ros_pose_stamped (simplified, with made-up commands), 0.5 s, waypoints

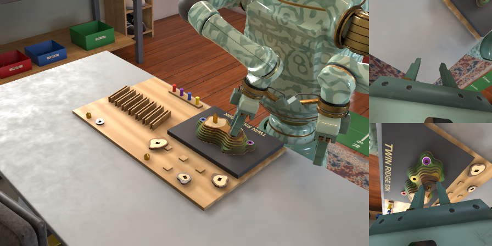R 430 103 92, 18 -20 -96, 72 70 0, 30. L 397 354 144, 0 0 -100, -86 -52 0, 48. Base. Camera 1154 757 755, -53 -64 -56, -78 62 3
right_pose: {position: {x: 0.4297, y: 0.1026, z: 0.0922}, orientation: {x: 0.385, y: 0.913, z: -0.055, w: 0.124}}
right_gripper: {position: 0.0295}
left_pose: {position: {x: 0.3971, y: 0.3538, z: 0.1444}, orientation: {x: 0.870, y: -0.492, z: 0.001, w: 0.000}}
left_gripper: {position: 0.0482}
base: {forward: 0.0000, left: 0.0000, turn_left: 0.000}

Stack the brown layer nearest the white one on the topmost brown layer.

right_pose: {position: {x: 0.4349, y: 0.0965, z: 0.0900}, orientation: {x: 0.387, y: 0.911, z: -0.059, w: 0.128}}
right_gripper: {position: 0.0000}
left_pose: {position: {x: 0.3975, y: 0.3535, z: 0.1440}, orientation: {x: 0.870, y: -0.492, z: 0.001, w: 0.000}}
base: {forward: 0.0000, left: 0.0001, turn_left: 0.001}
